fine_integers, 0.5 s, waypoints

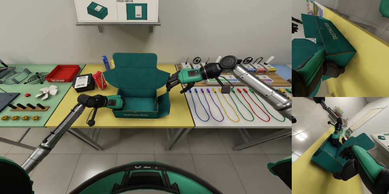R 447 -153 1022, 18 27 -95, 1 96 28, 58, tips 15 10 125, 21 83 125, 4 83 125, -13 84 121, -27 86 109. L 464 173 872, 60 11 -79, 1 99 14, 7, tips 15 -36 125, 21 -58 125, 4 -58 125, -12 -58 122, -27 -60 109. Base. Head 0 48. Camera 95 0 1392, 64 0 -77, 0 -100 0
44739,-15283,102210,518,29387,4128,5847,1524,995,12465,2114,8345,12525,380,8341,12510,-1290,8438,12148,-2741,8636,10898,46394,17334,87173,651,24902,1725,741,1478,-3589,12470,2062,-5825,12497,440,-5836,12501,-1231,-5840,12179,-2699,-6034,10936,0,0,0,-11,8390

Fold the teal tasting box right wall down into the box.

44763,-19022,101437,554,29443,4352,6378,1525,710,12463,2113,8620,12522,381,8639,12509,-1290,8710,12145,-2733,8813,10896,46416,17419,86720,639,24811,1784,0,1679,-3890,12373,2162,-5526,12497,442,-5816,12492,-1230,-5793,12186,-2706,-6038,10934,-5,-4,-1,-5,8387
